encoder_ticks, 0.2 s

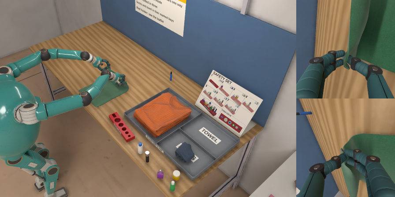R joints 101 37 -74 53 -116 46 50, 803 -102 106, 69 16 -70, -72 10 -69, 0, tips 0 -6 143, 12 5 144, -12 8 145. L joints 105 41 -81 57 -112 45 -124, 798 116 116, 70 -14 -70, -72 -13 -68, 0, tips 0 7 143, 12 -9 145, -12 -10 146. Torso joints 429. Base. Camera -97 -1568 1488, 45 58 -68, 78 -62 -1
3196,2472,1209,2652,734,2570,2613,0,0,-6,143,12,5,144,-12,8,145,3237,2511,1123,2697,769,2557,635,0,0,7,143,12,-9,145,-12,-10,146,429,0,0,2048

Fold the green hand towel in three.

3193,2479,1207,2676,738,2591,2623,0,0,9,134,12,-6,139,-12,-6,139,3233,2525,1120,2731,771,2574,651,0,0,-8,135,12,4,140,-12,4,139,429,0,0,2048
